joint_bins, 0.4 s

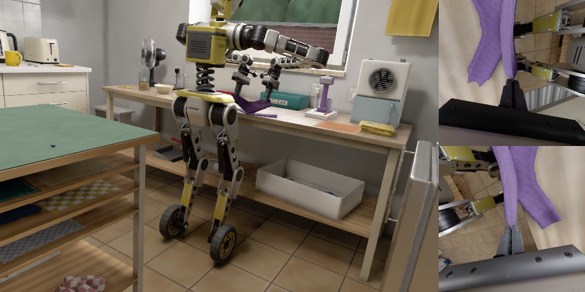R joints 65 60 -88 128 86 -86 -13, 260 -196 880, -29 6 -95, 94 -15 -30, 3. L joints 71 16 -91 104 87 -92 -21, 293 11 880, -29 7 -96, -90 32 29, 3. Torso joints 439. Base. Camera -1410 -961 1121, 82 51 -28, 55 -83 8

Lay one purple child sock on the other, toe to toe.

129 114 130 93 144 120 106 1 125 120 132 90 140 124 98 1 128 128 128 128
